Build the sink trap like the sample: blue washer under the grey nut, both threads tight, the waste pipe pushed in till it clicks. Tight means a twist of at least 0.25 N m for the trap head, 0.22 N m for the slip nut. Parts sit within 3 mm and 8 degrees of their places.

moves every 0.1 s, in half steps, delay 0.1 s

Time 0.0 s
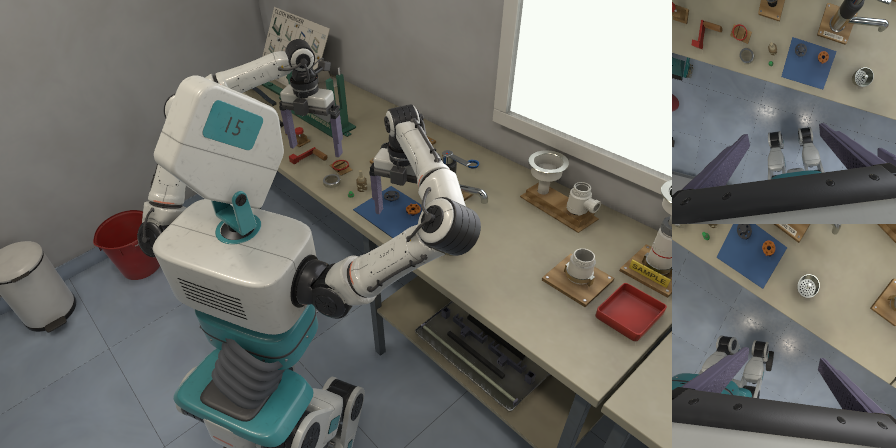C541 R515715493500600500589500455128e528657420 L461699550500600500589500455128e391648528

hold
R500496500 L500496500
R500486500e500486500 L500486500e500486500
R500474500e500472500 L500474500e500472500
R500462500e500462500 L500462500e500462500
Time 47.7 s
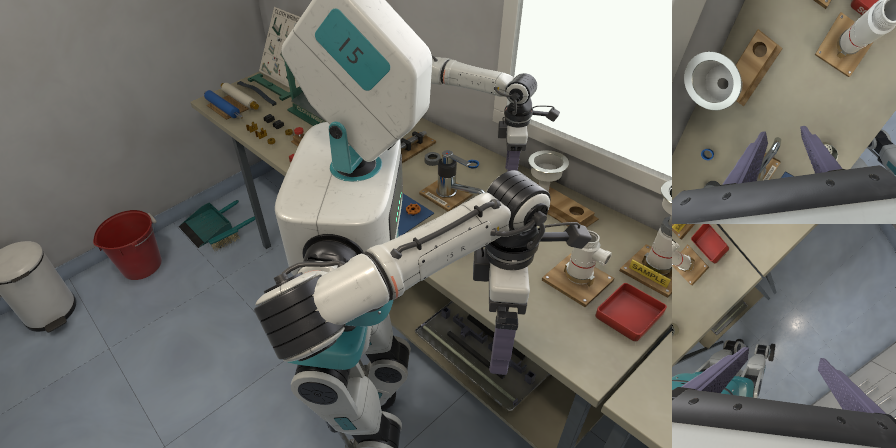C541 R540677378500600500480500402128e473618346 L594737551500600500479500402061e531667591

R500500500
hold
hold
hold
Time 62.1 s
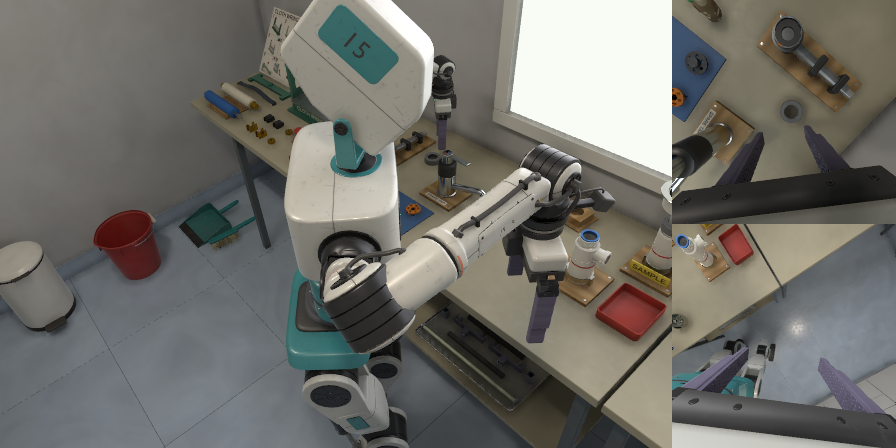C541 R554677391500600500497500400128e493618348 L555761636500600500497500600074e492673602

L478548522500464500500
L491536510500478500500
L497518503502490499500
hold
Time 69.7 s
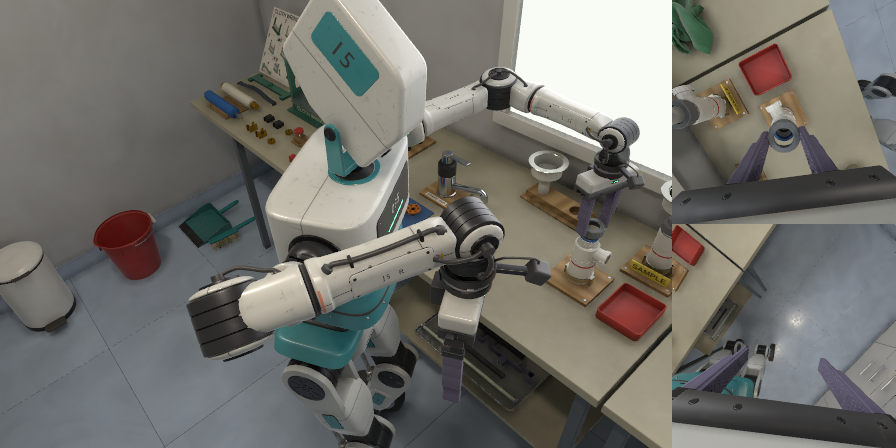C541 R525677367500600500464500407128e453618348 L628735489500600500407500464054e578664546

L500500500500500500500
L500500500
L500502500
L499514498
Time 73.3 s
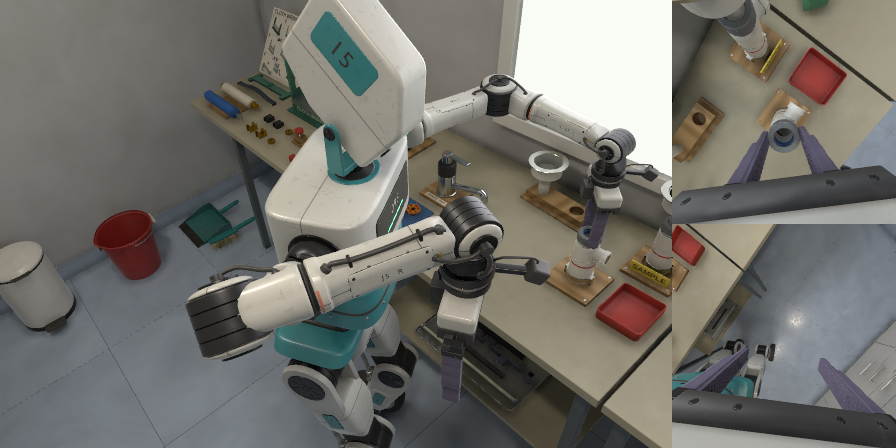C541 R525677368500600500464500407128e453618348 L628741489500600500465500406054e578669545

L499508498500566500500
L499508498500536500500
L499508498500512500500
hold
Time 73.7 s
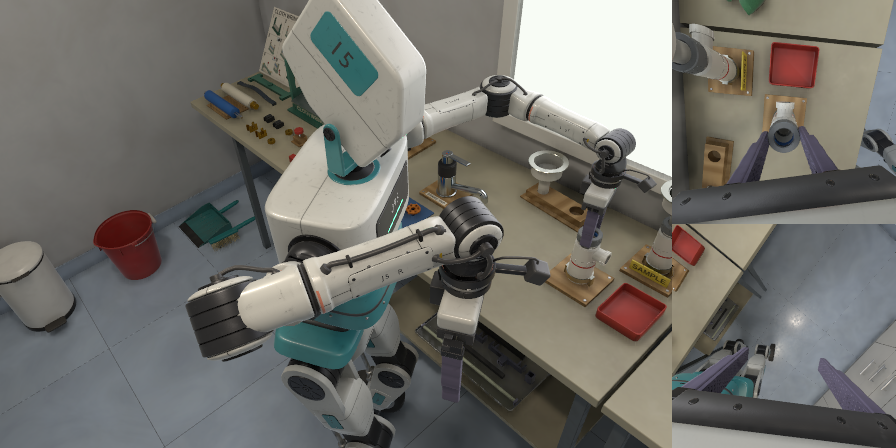C541 R525677368500600500464500407128e453618348 L628741489500600500438500421054e578669545

hold
L502500499
hold
hold
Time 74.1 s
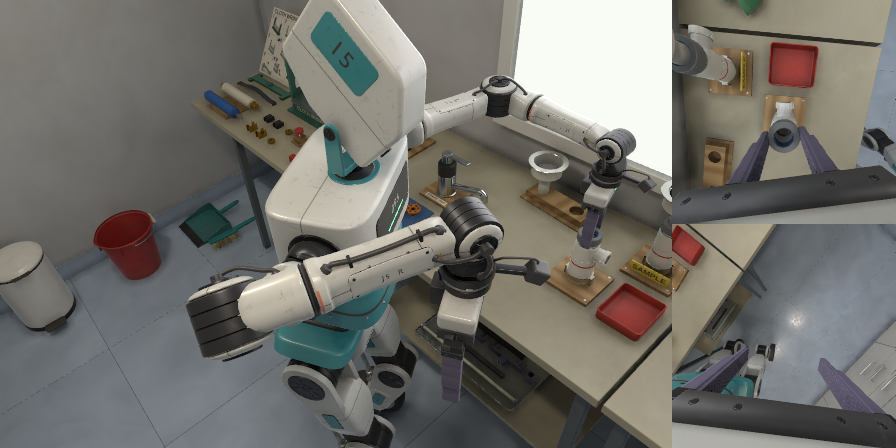C541 R525677367500600500464500407128e453618348 L628741489500600500438500422054e578669545

hold
L500500500
hold
hold
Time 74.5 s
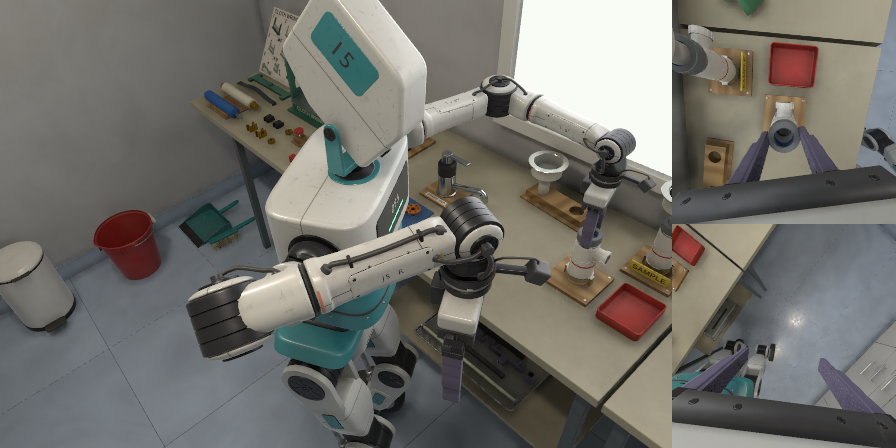C541 R525677367500600500464500407128e453618348 L628741489500600500438500422054e578669546

hold
L500500500500500500512
hold
hold
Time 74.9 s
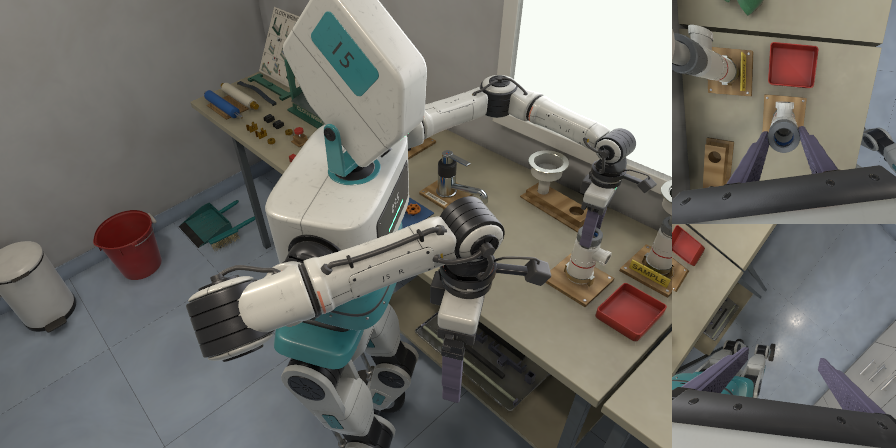C541 R525677367500600500464500407128e453618348 L628741489500600500438500422054e578669546

hold
hold
hold
L500500500500488500500
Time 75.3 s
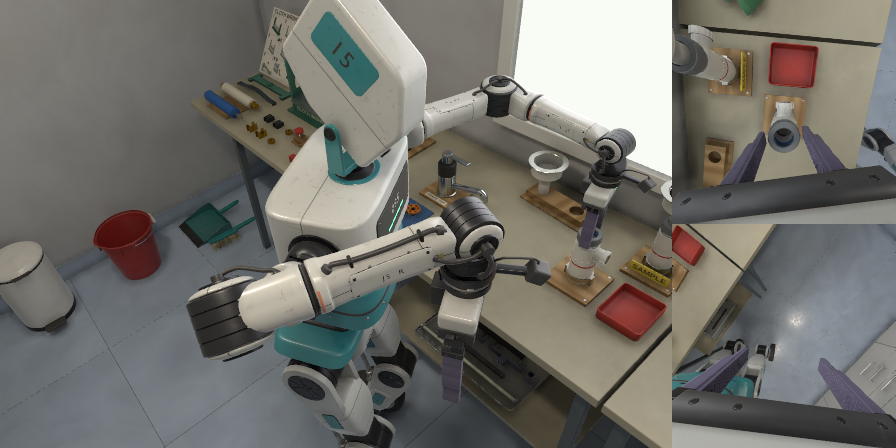C541 R525677367500600500464500407128e453618348 L628741489500600500438500422066e578669546

L500502500500446500500
L500502500500406500500
L500502500500388500500
L500500500500384500500
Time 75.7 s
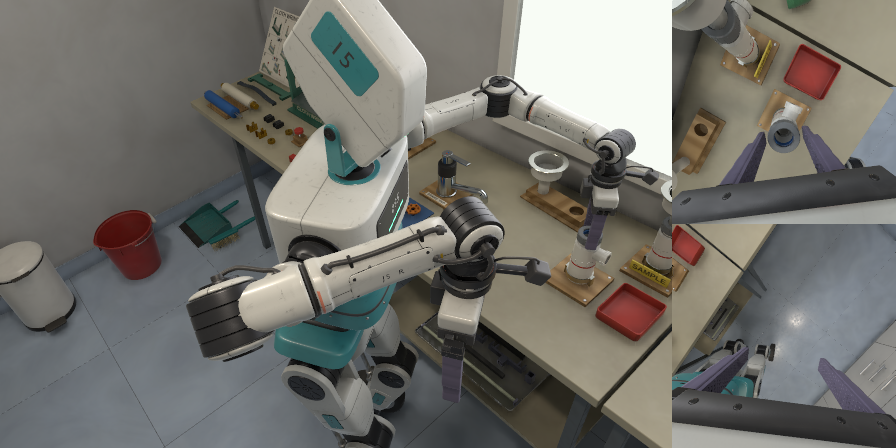C541 R525677367500600500464500407128e453618348 L628741489500600500493500400066e578670546

L500500500500384500500
L500500500500384500500e501494497
L500500500500384500500
L500500500500384500500
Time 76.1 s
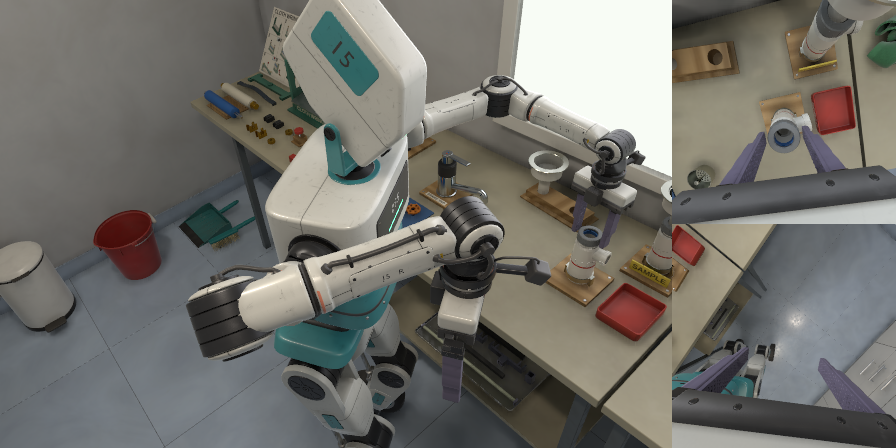C541 R525677367500600500464500407128e453618348 L628741489500600500573500431066e578669545

L500500500500384500500
L499500498500384500500
L499500498500384500500e498492501
L500500500500384500500
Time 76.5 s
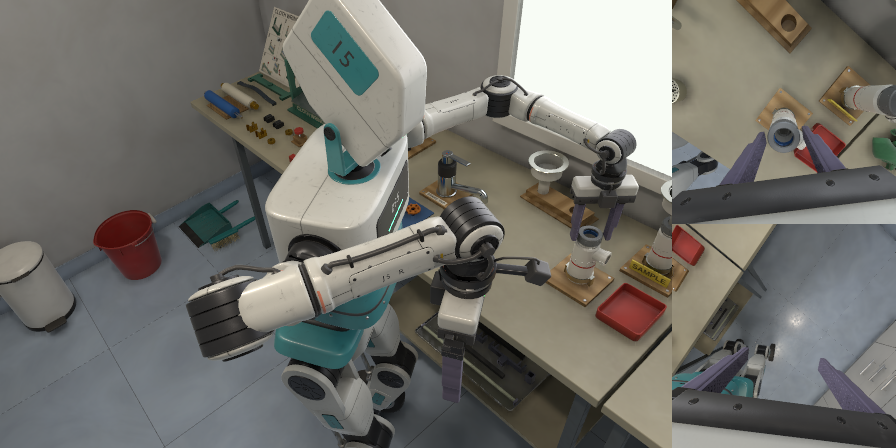C541 R525677367500600500464500407128e453618348 L628742489500600500599500512066e578669545

L500498500499384498500
L500500500499384498500
L500502500500384500500
L500500500500384500500
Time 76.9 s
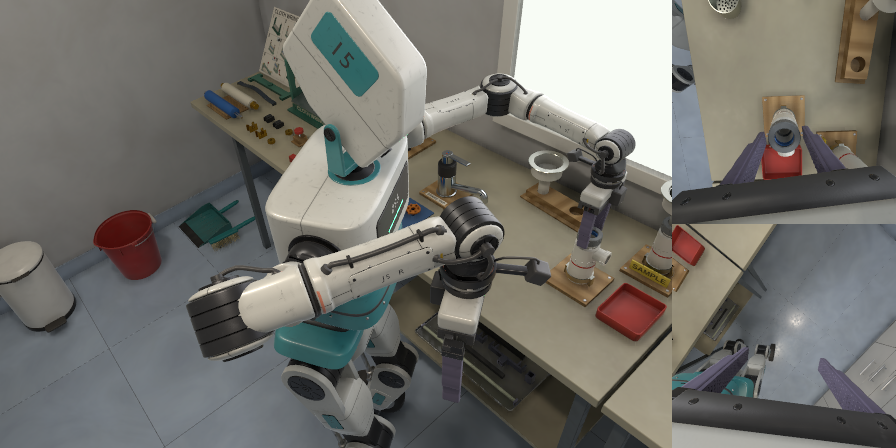C541 R525677368500600500464500407128e453618348 L628741489500600500554500584066e578668545

L500500500500384500500
L500500500500384500500e501494497
L500500500500384500500
L502500499500384500500
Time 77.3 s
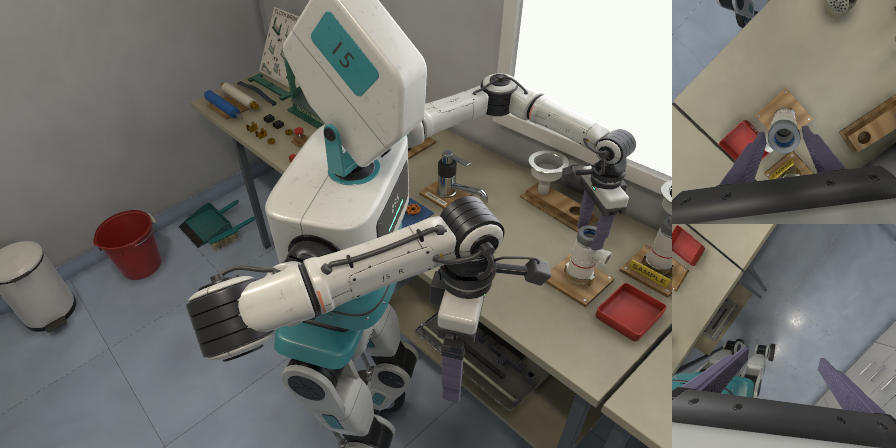C541 R525677367500600500464500407128e453618348 L628741489500600500469500595066e578668545

L500500500500384500500
L500500500500384500500
L500500500500384500500
L500500500500390500500e501492497
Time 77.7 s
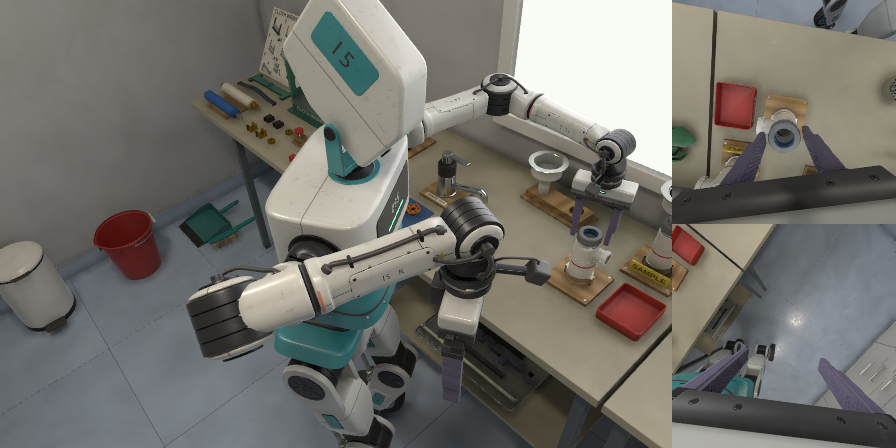C541 R525677367500600500464500407128e453618348 L628741489500600500407500537066e578668545

L500500500500410500500
L500500500500436500485
L500500500500468500500
hold
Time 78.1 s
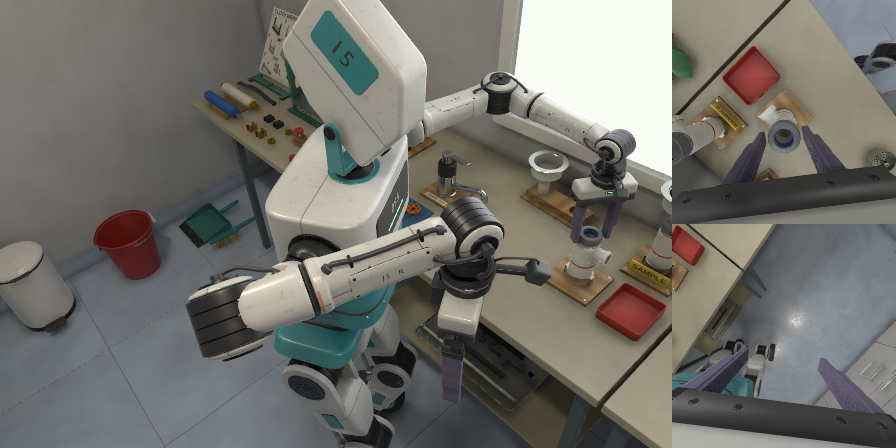C541 R525677367500600500464500407128e453618348 L628741489500600500401500488066e578667545

hold
L500500500500500500500
hold
L500500500500510500500
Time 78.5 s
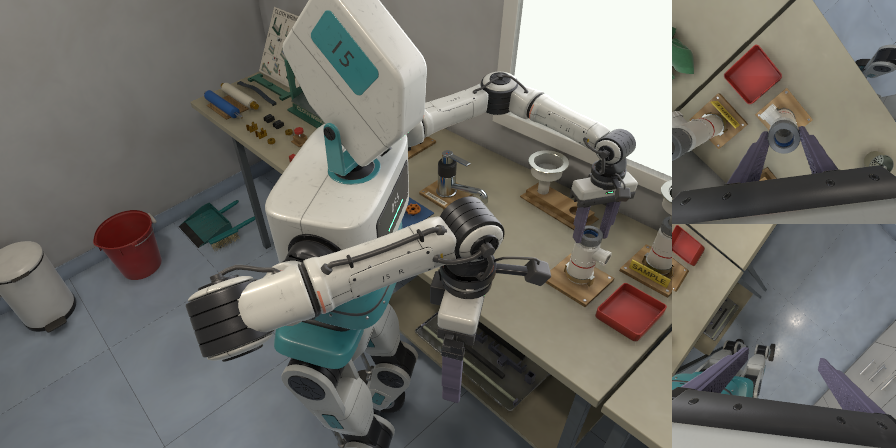C541 R525677367500600500464500407128e453618348 L628741489500600500401500488055e578667545

L500500500500554500496
L500500500500596500500
L500500500500612500500
L500500500500616500500
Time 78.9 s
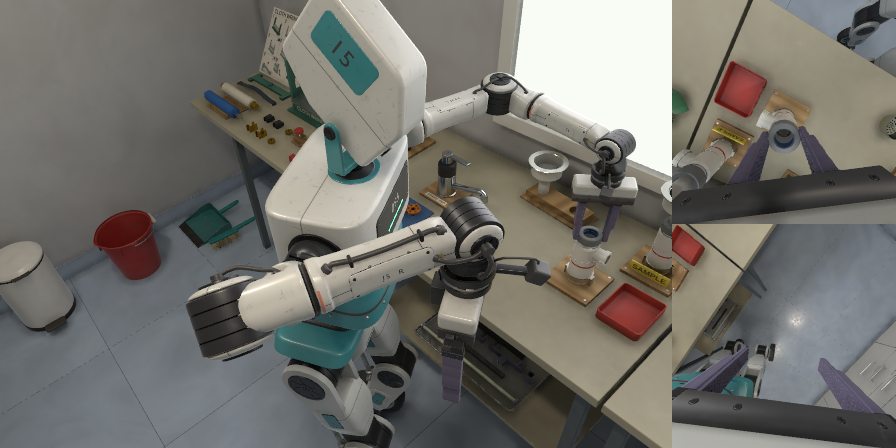C541 R525677367500600500464500407128e453618348 L628741489500600500411500546055e578668545

L500500500500616500500
L500500500500616500500e501496497
L502500499500616500500
L502500499500616500500
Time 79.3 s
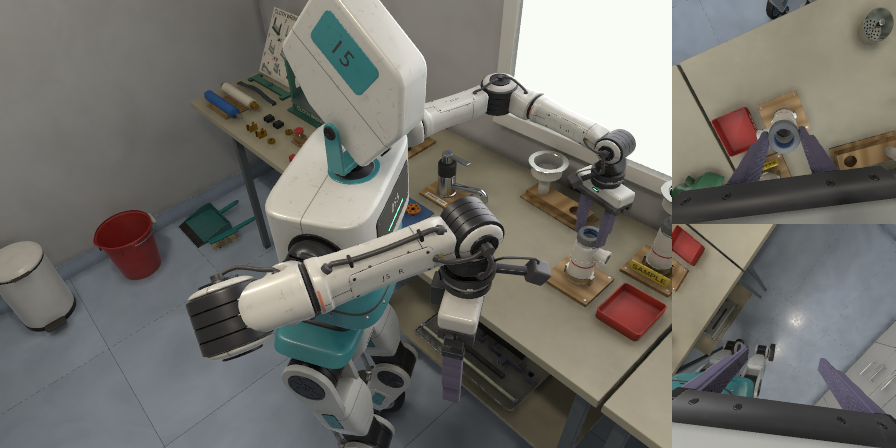C541 R525677367500600500464500407128e453618348 L627742489500600500479500598054e578668545

L502500499500616500500
L502500499500618500500
L502500499500618500500
L502500499500616500500
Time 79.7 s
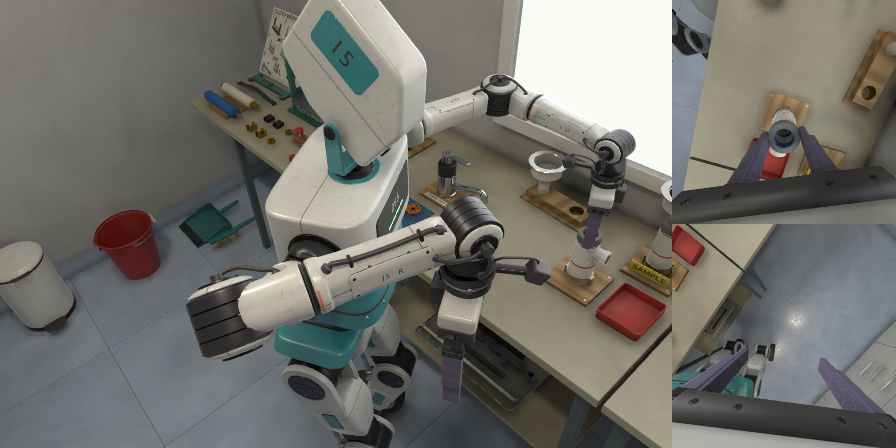C541 R525677368500600500464500407128e453618348 L627742489500600500562500578054e578669545

L501500497500616500500
L501500497500616500500e498494501
L501500497500616500500
L501500497500616500500
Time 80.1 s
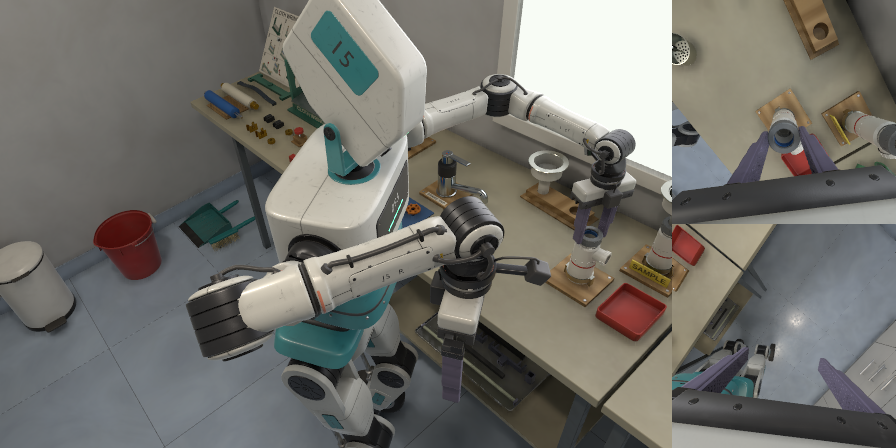C541 R525677368500600500464500407128e453618348 L628742489500600500600500502054e578668545

L499500498500616500500
L499500498500616500500
L499500498500616500500
L499500498500618500500
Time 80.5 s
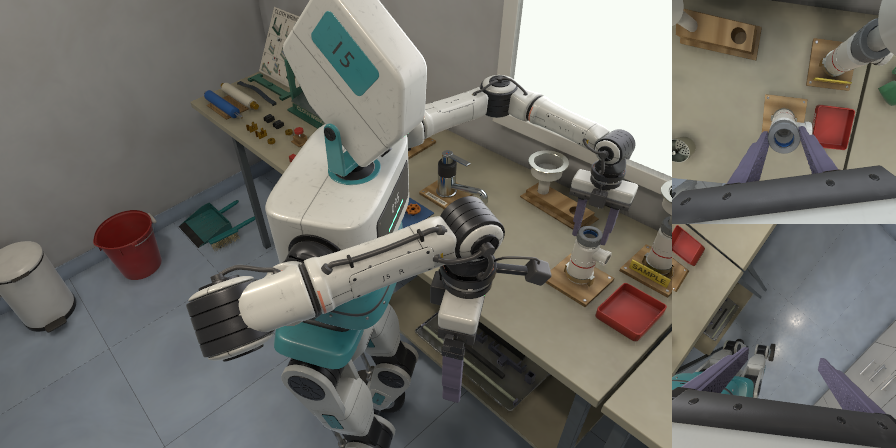C541 R525677368500600500464500407128e453618348 L628742489500600500566500425055e578669546

L499500498500618500500
L499500498500616500500e501498497
L499500498500616500500
L497500499500610500500
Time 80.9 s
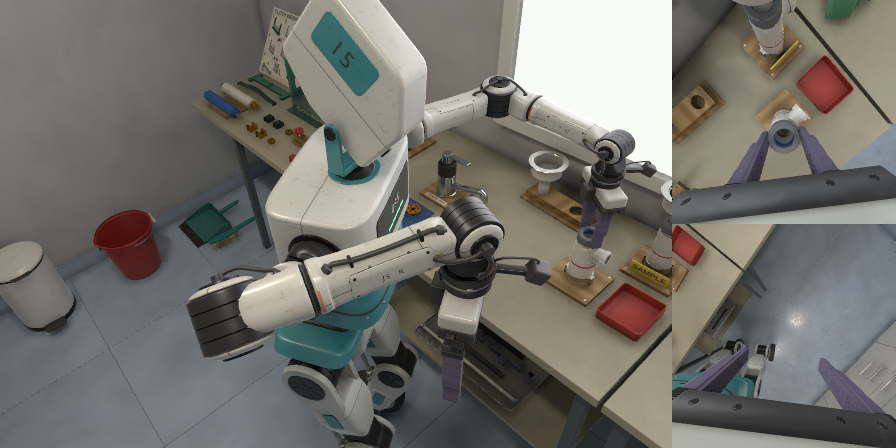C541 R525677367500600500464500407128e453618348 L628742489500600500483500401054e578670546

L498500501500590500500
L498500501500564500500
L498500501500532500500
hold
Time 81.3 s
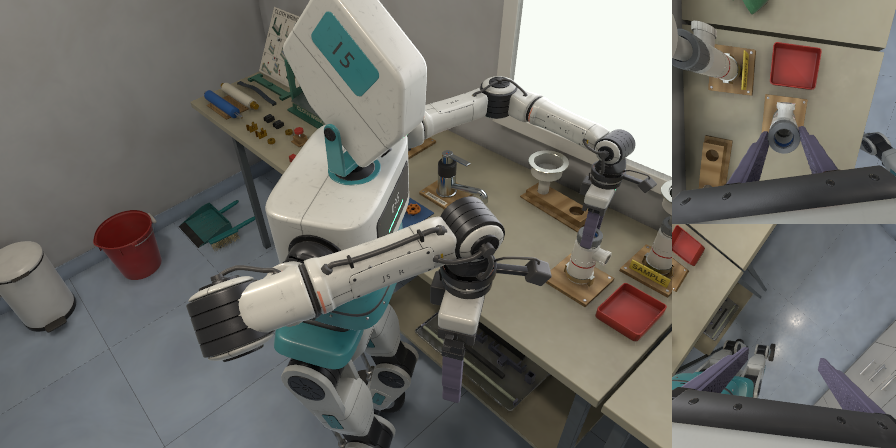C541 R525677367500600500464500407128e453618348 L628742489500600500438500421054e578670546

hold
L500500500500500500512
hold
hold
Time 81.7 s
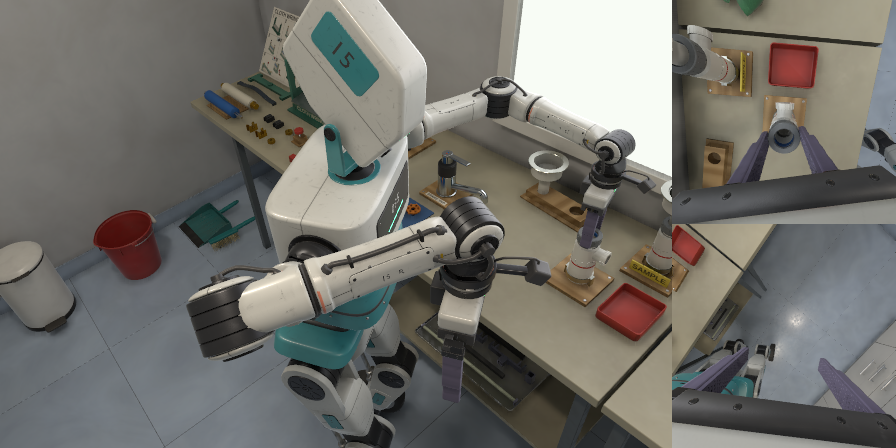C541 R525677367500600500464500407128e453618348 L628742489500600500438500422054e578670546

hold
hold
hold
L500500500500488500500
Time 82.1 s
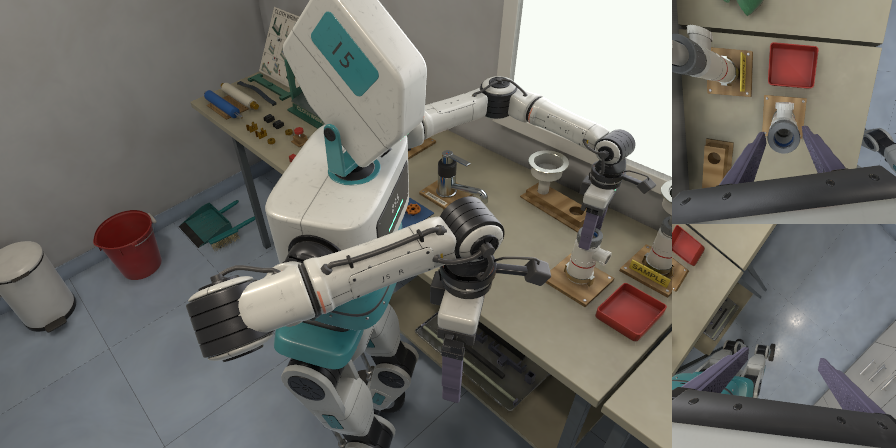C541 R525677367500600500464500407128e453618348 L628742489500600500438500422066e578670546

L500500500500446500500
L500500500500404500500e501494497
L500500500500388500500
L500498500500384500500
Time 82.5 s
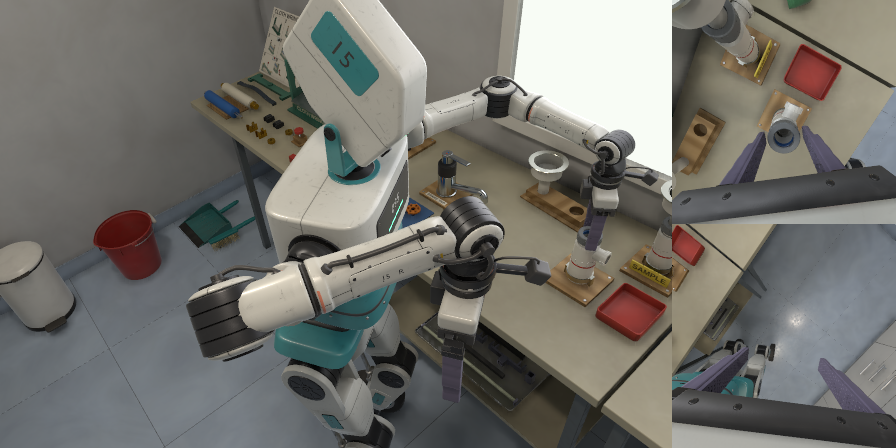C541 R525677367500600500464500407128e453618348 L628742489501600500493500400066e578669546

L498500501501384502500
L500500500500384500500
Re500502500 L500502500500384500500e500494500
L500500500500384500500
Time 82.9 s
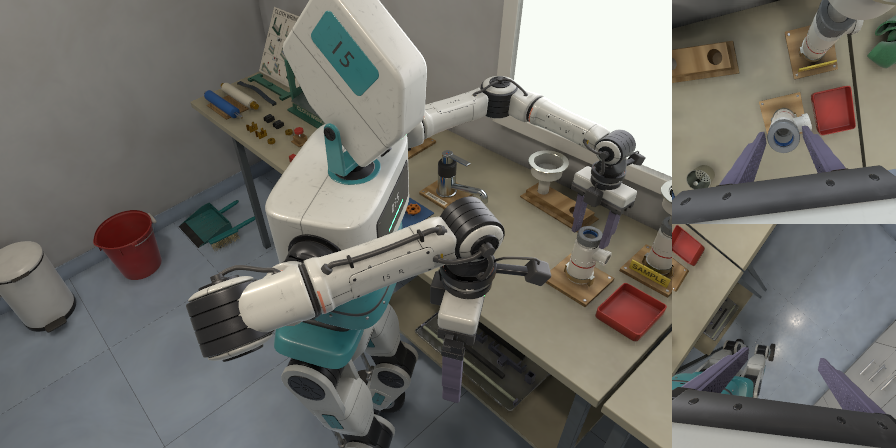C541 R525677367500600500464500407128e453618348 L628742489500600500573500431066e578669545

L500498500500384500500
L500500500500384500500
L500502500500384500500
L500500500499384498500
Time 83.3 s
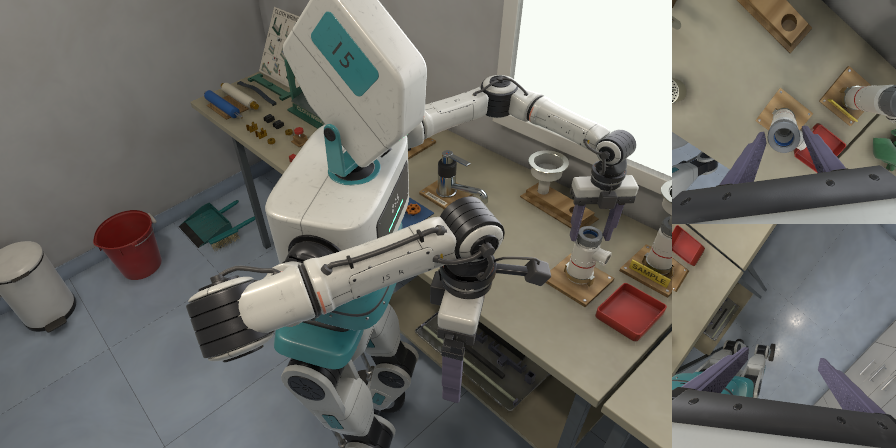C541 R525677367500600500464500407128e453618348 L628742489500600500599500512066e578669545

L500500500499384498500e499494503
L500500500500384500500
L500498500500384500500
L500500500500384500500
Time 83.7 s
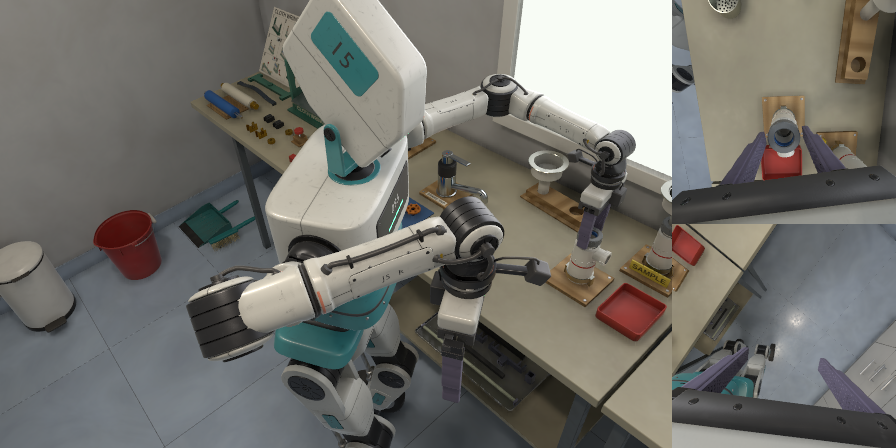C541 R525677367500600500464500407128e453618348 L628742489500600500554500584066e578668545

L500500500500384500500
L500500500500384500500
L500500500500384500500e501492497
L500500500500384500500
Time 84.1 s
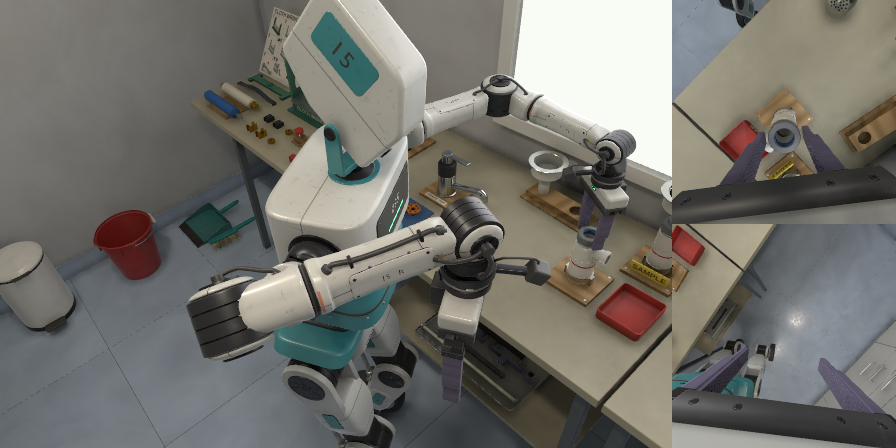C541 R525677367500600500464500407128e453618348 L628742489500600500469500595066e578668545

L499500498499384498500
L500502500500384500500
L500500500500384500500
L500500500500390500500
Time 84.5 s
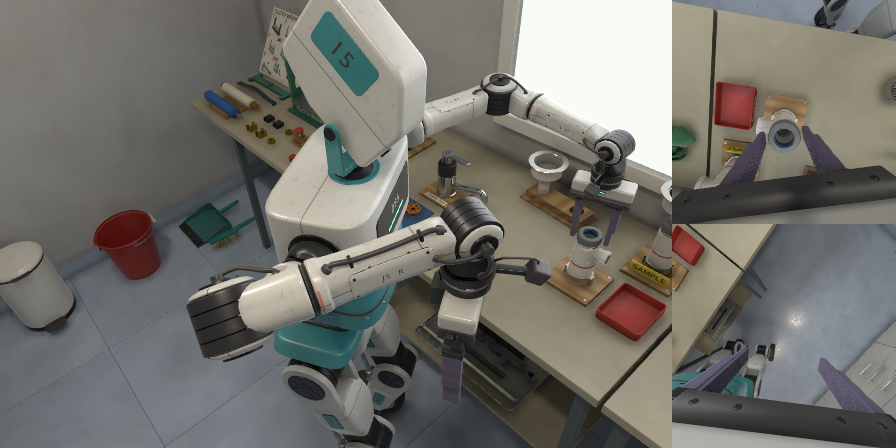C541 R525677367500600500464500407128e453618348 L628742489500600500407500537066e578668545

L500500500500412500500
L500500500500438500485
L500500500500468500500
L500500500500490500500
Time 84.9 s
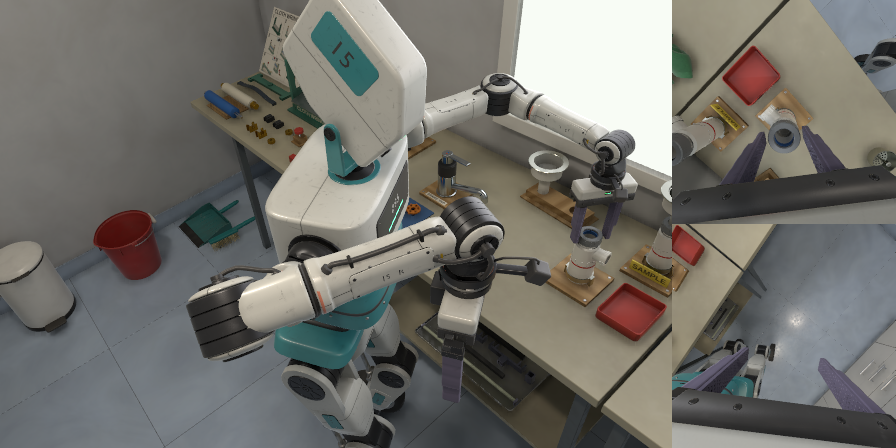C541 R525677367500600500464500407128e453618348 L628742489500600500401500489066e578668545

hold
hold
hold
L500500500500510500500e501494497
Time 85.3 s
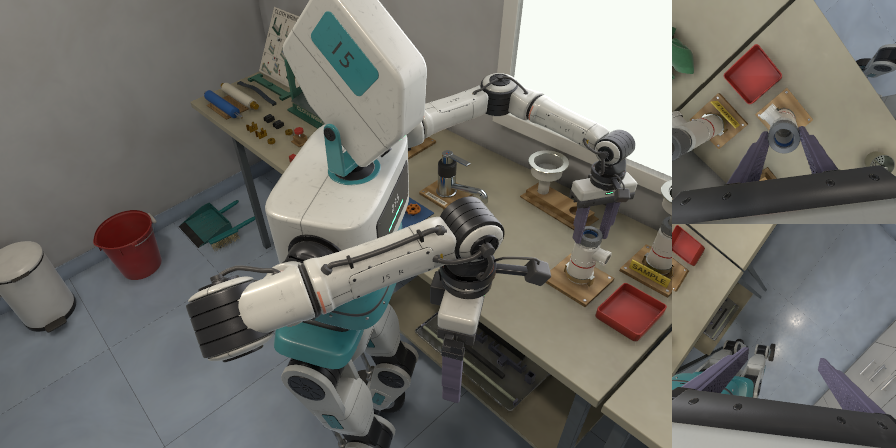C541 R525677367500600500464500407128e453618348 L628742489500600500401500488055e578668545

L500500500500552500496e500496500
L500500500500594500500
L500500500500610500500
L500500500500612500500
